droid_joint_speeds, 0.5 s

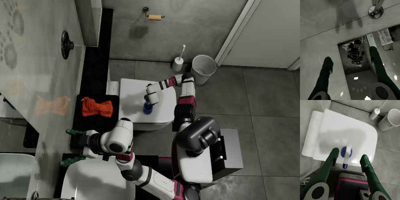R joints -28 68 116 -146 84 113, 196 -486 264, -1 -47 -88, -100 2 0, 60. L joints 115 5 62 2 -115 23, 560 55 925, 87 -1 -50, 4 100 4, 100. Torso joints 672. Camera 354 290 1811, -9 -44 -89, -100 0 10

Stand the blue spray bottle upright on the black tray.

[0.02, -0.23, -0.18, -0.19, -0.12, -0.24, 0.46, 0.00, 0.00, 0.00, 0.00, 0.00, 0.00, 0.00, 0.000]
